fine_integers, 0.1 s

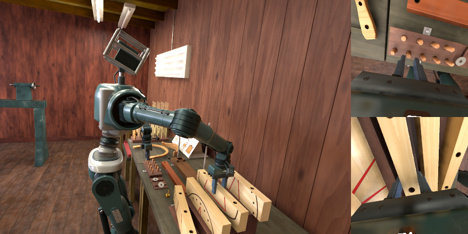R 442 -393 172, 0 0 -100, -100 -1 0, 38. L 244 212 82, 9 -1 -100, 0 -100 1, 22. Base. Camera -55 -1059 653, 35 92 -19, 94 -34 8
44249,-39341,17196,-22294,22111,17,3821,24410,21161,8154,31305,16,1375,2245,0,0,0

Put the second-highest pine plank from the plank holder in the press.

44285,-39028,18196,-22267,22113,10,11,24421,21161,8153,31306,16,1374,2245,2,-2,0
